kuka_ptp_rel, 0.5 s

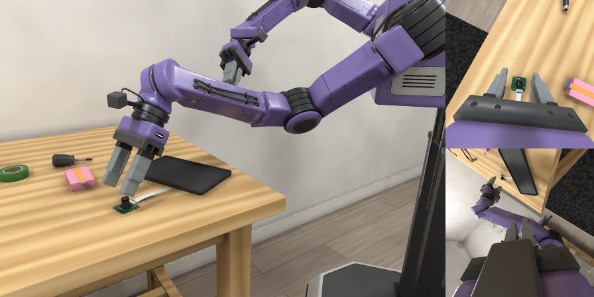R joints 124 1 45 85 43 -39 28, 496 166 198, -9 84 -53, -40 -52 -76, 13. L joints 48 -9 -132 82 -79 91 -7, 580 550 56, 21 53 -82, 93 -37 0, 50. Torso joints 704. Camera 221 990 309, 32 -89 -33, -94 -34 0

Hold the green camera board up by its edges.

R: PTP_REL {A1 -0.08, A2 -0.30, A3 0.03, A4 -0.37, A5 0.00, A6 -0.09, A7 0.23}
L: PTP_REL {A1 0.43, A2 -0.26, A3 0.78, A4 -0.09, A5 -0.26, A6 -0.61, A7 -0.14}
